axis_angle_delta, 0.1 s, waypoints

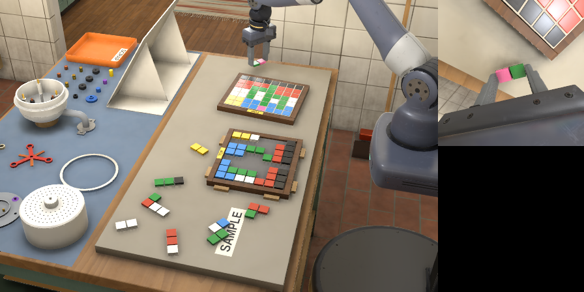R 582 -304 70, 0 0 -100, 65 76 0, 51. Base. Camera 261 1429 1035, 20 -77 -61, -97 -26 0

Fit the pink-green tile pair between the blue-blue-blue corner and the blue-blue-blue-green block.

position: 0.3 2.2 1.1; rotation: 0.03 0.03 1.00 3.2; gripper: 4.7
base: 0.0 0.0 0.0
